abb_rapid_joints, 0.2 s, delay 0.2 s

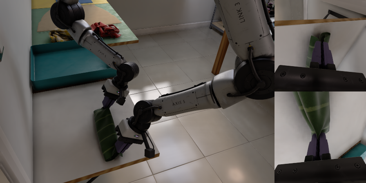R joints 16 8 -121 81 -14 -89 46, 93 -25 53, 52 -13 -84, 82 -21 54, 4. L joints -26 31 -46 93 -37 -33 -23, 150 193 51, 52 -13 -84, 82 -21 54, 3. Torso joints 745. Base. Camera 371 590 677, -44 -63 -64, -84 55 4
T_ROB_R: MoveAbsJ [15.7,8.0,-120.9,80.6,-13.8,-88.8,46.3], vmax, fine, tool0;
T_ROB_R: g_MoveTo 3.7;
T_ROB_L: MoveAbsJ [-26.0,31.4,-46.0,93.4,-37.1,-33.0,-22.6], vmax, fine, tool0;
T_ROB_L: g_MoveTo 3.3;
Set_torso [745.4];
Set_base [0.0,0.0,0.0];

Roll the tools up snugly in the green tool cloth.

T_ROB_R: MoveAbsJ [13.2,5.1,-122.8,74.1,-15.7,-88.6,49.2], vmax, fine, tool0;
T_ROB_R: g_MoveTo 1.4;
T_ROB_L: MoveAbsJ [-29.1,28.2,-41.9,88.7,-47.7,-27.3,-16.6], vmax, fine, tool0;
T_ROB_L: g_MoveTo 2.2;
